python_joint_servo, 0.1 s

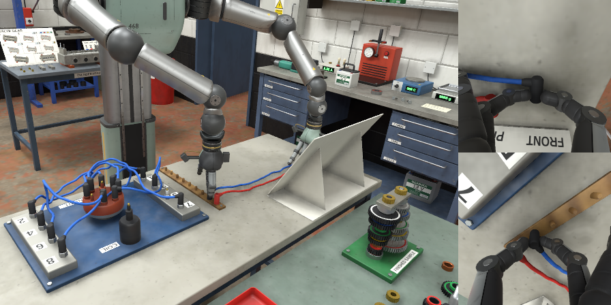R joints 76 -4 -116 58 -62 1 -1, 541 26 44, 0 0 -100, -92 40 0, 13, tips 0 -17 145, 23 102 129, 0 14 147, -23 102 129. L joints 74 58 -123 65 -43 10 23, 480 547 7, 1 -1 -100, -15 99 -1, 11, tips 0 17 129, 23 -98 133, 0 -12 131, -23 -103 129. Torso joints 920. Base. Camera 1455 -568 672, -74 53 -41, 56 82 6
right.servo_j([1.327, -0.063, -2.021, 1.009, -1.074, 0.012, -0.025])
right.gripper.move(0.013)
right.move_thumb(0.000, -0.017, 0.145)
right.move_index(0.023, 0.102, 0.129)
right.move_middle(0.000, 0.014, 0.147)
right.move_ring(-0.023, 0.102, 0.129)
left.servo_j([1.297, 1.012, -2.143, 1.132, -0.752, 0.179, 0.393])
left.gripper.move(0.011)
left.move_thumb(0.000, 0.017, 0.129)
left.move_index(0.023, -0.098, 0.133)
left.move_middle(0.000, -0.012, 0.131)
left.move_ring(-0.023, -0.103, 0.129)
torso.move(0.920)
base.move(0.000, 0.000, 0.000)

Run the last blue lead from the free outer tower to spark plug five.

right.servo_j([1.327, -0.064, -2.021, 1.009, -1.074, 0.012, -0.026])
right.gripper.move(0.000)
right.move_thumb(0.000, 0.005, 0.134)
right.move_index(0.023, 0.096, 0.134)
right.move_middle(0.000, -0.021, 0.126)
right.move_ring(-0.023, 0.096, 0.134)
left.servo_j([1.296, 1.011, -2.144, 1.132, -0.752, 0.177, 0.394])
left.gripper.move(0.000)
left.move_thumb(0.000, 0.012, 0.126)
left.move_index(0.023, -0.099, 0.132)
left.move_middle(0.000, 0.000, 0.125)
left.move_ring(-0.023, -0.099, 0.133)
